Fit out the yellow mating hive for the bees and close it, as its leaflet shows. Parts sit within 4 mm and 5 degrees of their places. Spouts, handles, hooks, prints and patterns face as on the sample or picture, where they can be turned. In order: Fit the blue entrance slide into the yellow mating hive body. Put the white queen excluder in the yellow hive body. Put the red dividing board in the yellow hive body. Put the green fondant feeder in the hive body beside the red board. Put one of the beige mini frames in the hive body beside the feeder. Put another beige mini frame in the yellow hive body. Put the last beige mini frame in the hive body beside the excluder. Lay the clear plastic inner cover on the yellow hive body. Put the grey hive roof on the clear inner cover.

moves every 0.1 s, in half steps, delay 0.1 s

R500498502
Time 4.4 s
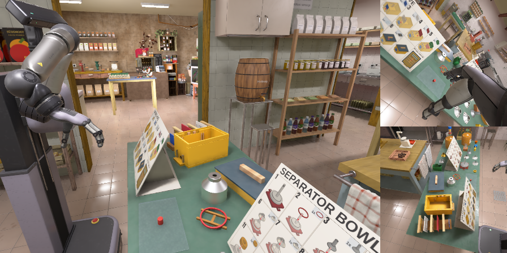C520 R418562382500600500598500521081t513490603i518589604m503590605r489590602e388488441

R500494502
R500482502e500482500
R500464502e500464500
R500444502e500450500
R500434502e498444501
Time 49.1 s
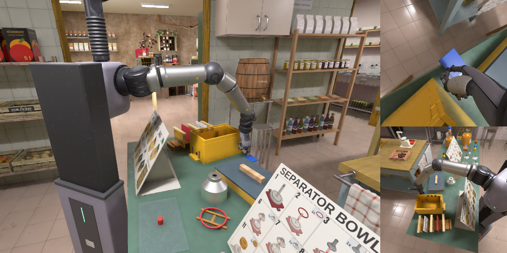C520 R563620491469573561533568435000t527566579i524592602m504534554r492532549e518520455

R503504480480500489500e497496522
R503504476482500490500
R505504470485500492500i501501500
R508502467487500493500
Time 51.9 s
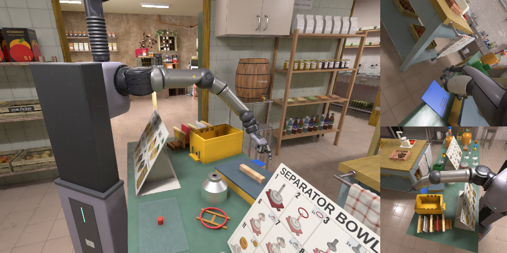C520 R583620469501600502553502415000t527566579i524592602m504534554r492532549e511528475

hold
hold
Rt500499503
Rt499488513i497500500m500500501
Rt496468524i494499501m501501504r500500502
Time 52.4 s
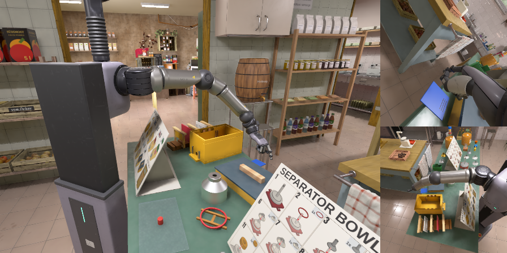C520 R583620468501600501554500416000t527565581i524592602m504534554r492532549e511529476

Rt489439523i491497501m501501505r500501504
Rt488444513m501502506r500502505
Rt490462502i495498501m500502505
Rt494479497i498498501r500501502
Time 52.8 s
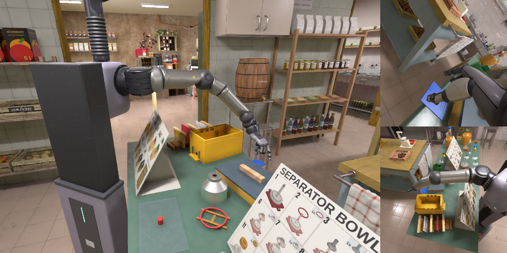C520 R583620468501600501554500416043t517507607i514589603m506535560r492533554e511529476

Rt497487497i499499500
hold
Ri500501500
R498502500t500504501i500494502
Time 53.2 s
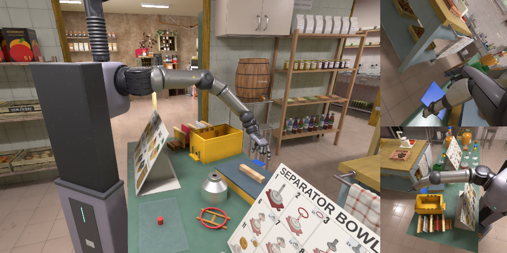C520 R583620469501600501554500416059t513491604i513588604m505536562r492534555e511529476

R496512499t500509502i500488503m500500499
R496522499500502500500t500505501i500495501m500501500
R496526499t500505501i500496501
R498524500t500498500i500502500m500500501
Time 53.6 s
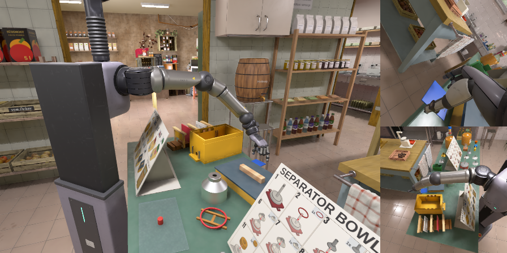C520 R583622468501600501553500415049t513497605i513581606m505537562r492534555e511530476

R498514500t500503500i500496500m500500499
Rt500508501i500492501m500500497r500500498
Rt500509501i500491501m500500497
Rm500500497r500500497
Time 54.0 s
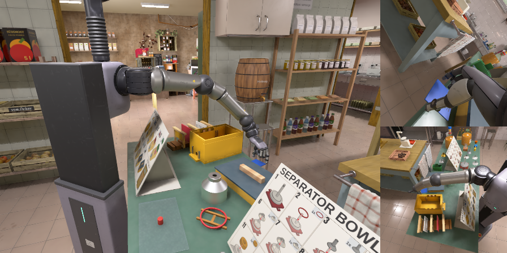C520 R583625468501600501553500415041t513502606i513575607m505537560r492534554e511534475

Rt500492498i500509498m500499500r499500500
Rt500489498i500512498m500500503r500500503
R498502500499498498500r500500503
R498504500
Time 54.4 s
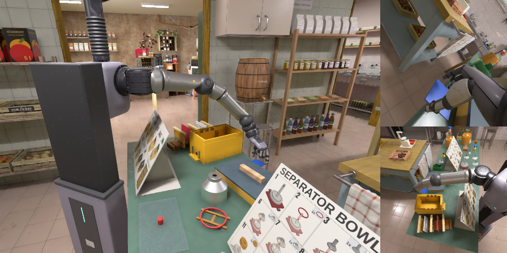C520 R583625468501600501553500415049t513497605i513582606m505536561r492534554e511534475

R498506500m500500501
R498504500498498500500
hold
hold
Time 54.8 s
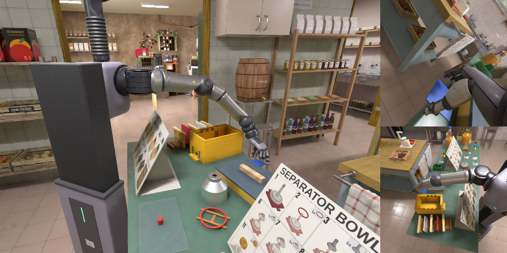C520 R583626468502600500554499416053t513495604i513584605m505537562r492534555e511535475

hold
R498504500t500501500i500499500
R498508500t500505501i500495501m500500499r500500499
R499512498t500503500i500497500m500500501r500500501
R499512498t500504501i500496501m500500499r500500499
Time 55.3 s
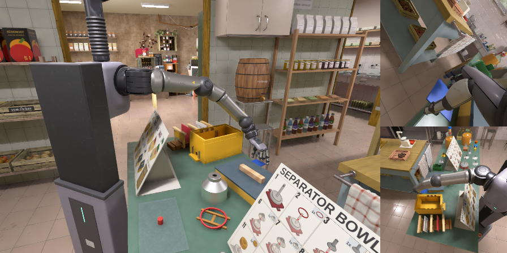C520 R583627468502600500554499416051t513496605i513582606m505537562r492534555e511536475

R498510500t499500500i500501500m500500501r500500501
R496508499
Rt500499499
hold
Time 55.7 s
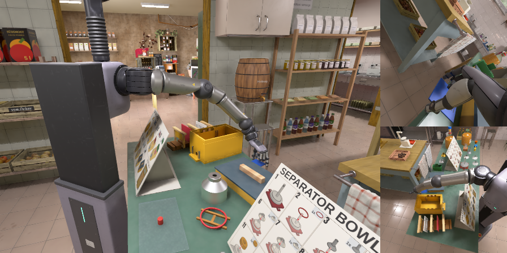C520 R583629468502600500554499416047t513498605i513580606m505537563r492534556e510539474

hold
R498498500
hold
Rt499500500
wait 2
R498496500t500509500i500494499
Rt500513500i500490499
